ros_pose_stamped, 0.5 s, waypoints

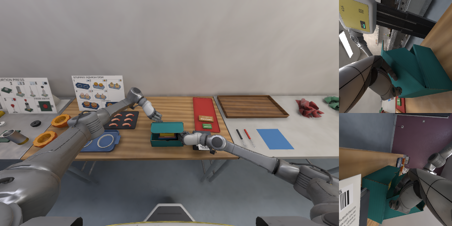R 547 -86 1006, 83 29 -47, -33 94 0, 11, tips 15 31 134, 16 70 135, 7 48 78, -11 44 71. L 642 62 1041, 10 -66 -74, 92 34 -18, 10, tips 15 -32 134, 16 -69 136, 7 -47 80, -11 -43 71. Base. Head 0 46. Camera 137 -1 1624, 69 0 -72, 0 -100 0
right_pose: {position: {x: 0.5472, y: -0.0856, z: 1.0064}, orientation: {x: -0.143, y: 0.845, z: 0.087, w: 0.507}}
right_gripper: {position: 0.0115}
right_thumb: {thumb_x: 0.0154, thumb_y: 0.0312, thumb_z: 0.1341}
right_index: {index_x: 0.0161, index_y: 0.0699, index_z: 0.1355}
right_middle: {middle_x: 0.0071, middle_y: 0.0477, middle_z: 0.0780}
right_ring: {ring_x: -0.0107, ring_y: 0.0435, ring_z: 0.0708}
left_pose: {position: {x: 0.6416, y: 0.0621, z: 1.0406}, orientation: {x: 0.509, y: 0.782, z: -0.270, w: 0.237}}
left_gripper: {position: 0.0104}
left_thumb: {thumb_x: 0.0155, thumb_y: -0.0318, thumb_z: 0.1341}
left_index: {index_x: 0.0163, index_y: -0.0694, index_z: 0.1355}
left_middle: {middle_x: 0.0070, middle_y: -0.0473, middle_z: 0.0797}
left_ring: {ring_x: -0.0107, ring_y: -0.0434, ring_z: 0.0709}
base: {forward: 0.0000, left: 0.0000, turn_left: 0.000}
head: {pan: -0.002, tilt: 0.799}

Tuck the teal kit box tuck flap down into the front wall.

right_pose: {position: {x: 0.5199, y: -0.0950, z: 1.0207}, orientation: {x: -0.143, y: 0.845, z: 0.087, w: 0.507}}
right_gripper: {position: 0.0110}
right_thumb: {thumb_x: 0.0153, thumb_y: 0.0313, thumb_z: 0.1339}
right_index: {index_x: 0.0158, index_y: 0.0692, index_z: 0.1354}
right_middle: {middle_x: 0.0070, middle_y: 0.0481, middle_z: 0.0788}
right_ring: {ring_x: -0.0106, ring_y: 0.0436, ring_z: 0.0709}
left_pose: {position: {x: 0.6414, y: 0.0621, z: 1.0405}, orientation: {x: 0.508, y: 0.782, z: -0.271, w: 0.239}}
left_gripper: {position: 0.0101}
left_thumb: {thumb_x: 0.0158, thumb_y: -0.0313, thumb_z: 0.1349}
left_index: {index_x: 0.0161, index_y: -0.0696, index_z: 0.1356}
left_middle: {middle_x: 0.0068, middle_y: -0.0476, middle_z: 0.0796}
left_ring: {ring_x: -0.0107, ring_y: -0.0433, ring_z: 0.0703}
base: {forward: -0.0001, left: 0.0000, turn_left: 0.000}
head: {pan: -0.003, tilt: 0.798}
